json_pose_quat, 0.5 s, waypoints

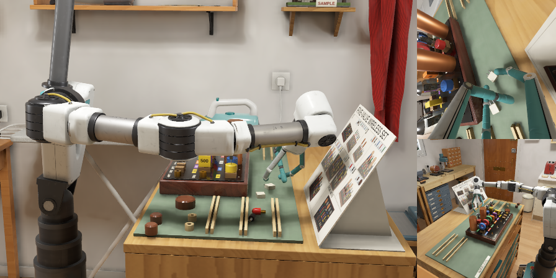R 667 -16 60, -32 56 -76, 38 -66 -65, 59, tips 0 54 154, 24 13 200, -23 13 200. Base. Camera 610 -1574 527, -8 97 -23, 100 9 1
{"arm": {"position": [0.667, -0.016, 0.060], "rotation": [0.332, -0.907, -0.244, 0.088], "gripper": 0.059, "thumb": [0.000, 0.054, 0.154], "index": [0.024, 0.013, 0.200], "middle": [-0.023, 0.013, 0.200]}, "base": [0.000, 0.000, 0.000]}

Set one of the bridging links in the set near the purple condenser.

{"arm": {"position": [0.660, -0.006, 0.032], "thumb": [0.000, 0.053, 0.154], "middle": [-0.024, 0.013, 0.200]}, "base": [0.000, -0.001, 0.000]}
